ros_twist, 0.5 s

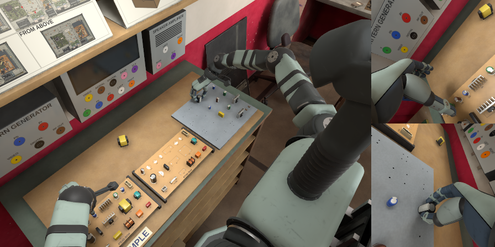R 586 -357 48, -1 0 -100, 51 86 0, 18, tips 13 23 105, 20 54 105, 6 54 105, -8 34 55. L 508 301 157, 0 0 -100, -100 0 0, 81, tips 13 10 103, 18 -89 104, 3 -89 105, -11 -90 102. Base. Camera 93 338 904, 40 -49 -78, -75 -66 3

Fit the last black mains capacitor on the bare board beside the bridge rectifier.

right_twist: {linear: {x: -0.003, y: 0.007, z: 0.041}, angular: {x: 0.01, y: 0.00, z: 0.02}}
right_gripper: {position: 0.000}
right_thumb: {thumb_x: 0.004, thumb_y: 0.035, thumb_z: -0.012}
right_index: {index_x: -0.002, index_y: -0.015, index_z: -0.006}
right_middle: {middle_x: -0.002, middle_y: -0.015, middle_z: -0.008}
right_ring: {ring_x: 0.000, ring_y: 0.000, ring_z: -0.006}
left_twist: {linear: {x: 0.000, y: 0.000, z: 0.000}, angular: {x: 0.00, y: 0.00, z: 0.00}}
left_gripper: {position: 0.081}
left_thumb: {thumb_x: 0.000, thumb_y: 0.000, thumb_z: 0.000}
left_index: {index_x: 0.000, index_y: 0.000, index_z: 0.000}
left_middle: {middle_x: 0.000, middle_y: 0.000, middle_z: 0.000}
left_ring: {ring_x: 0.000, ring_y: 0.000, ring_z: 0.000}
cmd_vel: {linear: {x: 0.000, y: 0.000}, angular: {z: 0.000}}
